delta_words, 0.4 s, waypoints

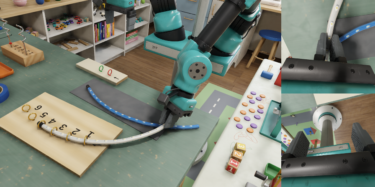R -59 297 866, 0 100 0, -80 0 59, 94. L 118 473 512, -30 93 -23, -61 0 79, 12. Camera 530, 4 59 81, 100 -7 0

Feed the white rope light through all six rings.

R right 0 L left 20 down 3 near 14 cw 4 close 12
